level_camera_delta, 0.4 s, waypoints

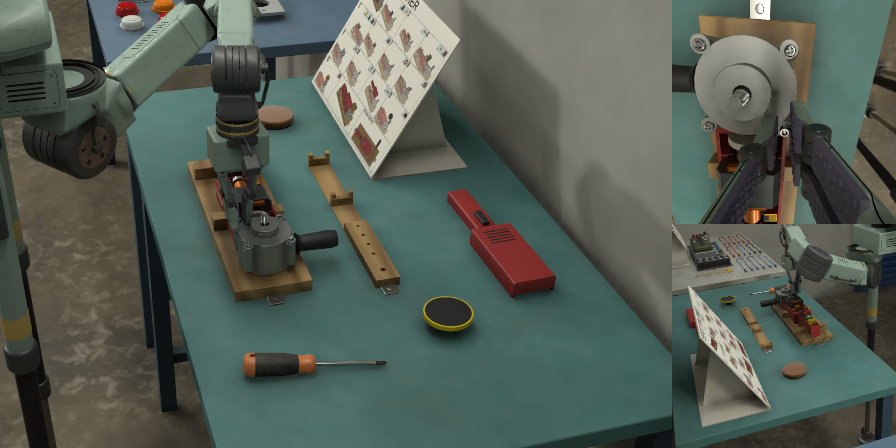R -125 871 1344, 0 100 0, -94 0 -34, 10. Base. Camera 974, 2 55 83, 100 -3 0

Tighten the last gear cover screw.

R496502500499600499490 B500500500
